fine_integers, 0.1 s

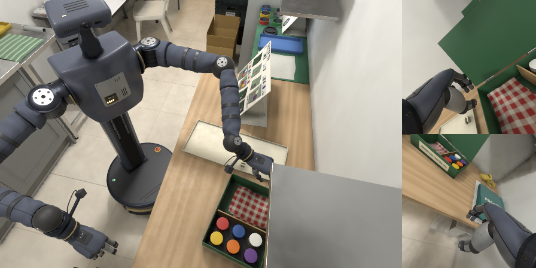R 526 -343 135, 1 0 -100, 91 42 1, 60, tips 15 9 124, 23 84 125, 6 84 126, -10 40 66, -21 39 60. L 755 253 144, 33 13 -94, -87 -35 -35, 22, tips 15 -28 125, 24 -65 125, 7 -65 126, -10 -40 66, -21 -39 59. Base. Camera 874 -206 1002, -44 40 -81, 67 74 0
52600,-34323,13463,16964,26408,86,6017,1475,907,12441,2344,8417,12538,614,8431,12553,-987,4003,6588,-2100,3882,5968,75509,25321,14399,-23459,15830,-2861,2248,1510,-2775,12478,2402,-6532,12501,653,-6515,12557,-959,-4049,6574,-2098,-3873,5922,0,0,0

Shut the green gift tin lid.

52593,-34341,13449,16964,26397,79,6044,1502,944,12451,2343,8433,12538,597,8495,12544,-991,4002,6573,-2072,3875,5976,73608,28126,15178,-23484,15857,-2801,2287,1526,-2781,12479,2320,-6492,12525,655,-6508,12559,-969,-4064,6524,-2074,-3875,5926,6,-2,-3
